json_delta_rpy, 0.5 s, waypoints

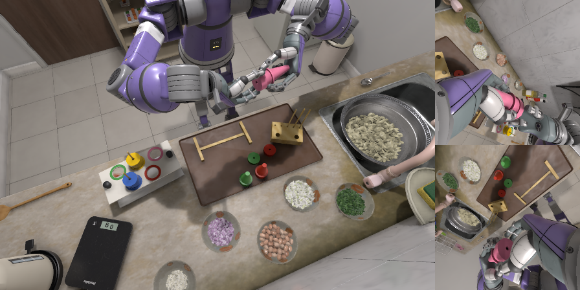R 466 -29 398, -17 98 0, -13 -2 -99, 61, tips 15 9 124, 24 84 126, 7 84 125, -10 40 65. L 459 3 399, 18 -98 -7, -71 -18 69, 32, tips 16 -23 124, 24 -70 125, 6 -70 125, -10 -43 56. Base. Camera 814 -256 855, -42 13 -90, 34 94 -2

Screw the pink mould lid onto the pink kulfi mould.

{"right": {"position": {"x": 0.6, "y": -0.5, "z": 0.0}, "rotation": {"roll": 3.6, "pitch": -19.7, "yaw": -0.6}, "grip": 0.47, "thumb": {"thumb_x": 0.1, "thumb_y": 8.2, "thumb_z": 0.0}, "index": {"index_x": 0.0, "index_y": -8.4, "index_z": 0.0}, "middle": {"middle_x": 0.0, "middle_y": -8.5, "middle_z": 0.0}, "ring": {"ring_x": 0.0, "ring_y": 0.0, "ring_z": 0.2}}, "left": {"position": {"x": 0.7, "y": 0.3, "z": -0.3}, "rotation": {"roll": -7.9, "pitch": 38.7, "yaw": -2.6}, "grip": 0.18, "thumb": {"thumb_x": 3.3, "thumb_y": -39.0, "thumb_z": -15.1}, "index": {"index_x": -2.3, "index_y": 20.3, "index_z": -6.2}, "middle": {"middle_x": -0.4, "middle_y": 21.9, "middle_z": -9.7}, "ring": {"ring_x": 0.0, "ring_y": -0.1, "ring_z": 0.0}}, "base": {"forward": 0.1, "left": -0.2, "turn_left": 0.0}}
